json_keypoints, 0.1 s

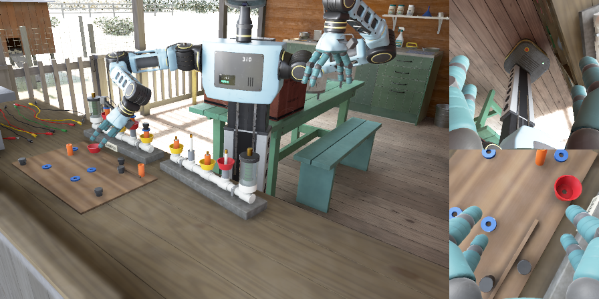R 431 -410 995, 10 -64 -76, -99 -17 1, 88, tips 18 -52 131, 19 52 131, -19 52 131, -19 -52 131. L 349 340 1254, 0 0 -100, 64 -77 0, 112, tips 19 66 131, 19 -66 131, -19 -66 131, -19 66 131. Base. Camera 1413 355 1465, -88 -27 -40, -31 95 3
{"right": {"points": [418.9, -332.9, 1086.0, 484.4, -401.4, 994.8, 378.4, -419.2, 995.4], "thumb": [18.4, -51.9, 130.7], "index": [18.6, 51.8, 131.1], "middle": [-18.6, 52.1, 131.0], "ring": [-18.6, -52.1, 131.1]}, "left": {"points": [348.9, 339.7, 1374.2, 391.3, 289.0, 1254.3, 306.8, 390.0, 1254.1], "thumb": [18.6, 66.1, 131.0], "index": [18.6, -66.1, 131.1], "middle": [-18.6, -66.1, 131.1], "ring": [-18.6, 66.1, 131.0]}, "base": [0.0, 0.0, 0.000]}

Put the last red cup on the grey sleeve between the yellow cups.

{"right": {"points": [405.0, -392.8, 1067.1, 449.6, -476.8, 976.3, 342.3, -465.0, 976.8], "thumb": [18.4, -52.1, 130.6], "index": [18.6, 52.1, 131.0], "middle": [-18.6, 52.9, 131.0], "ring": [-18.6, -51.8, 131.1]}, "left": {"points": [348.8, 339.4, 1374.3, 391.2, 288.8, 1254.4, 306.6, 389.8, 1254.2]}}
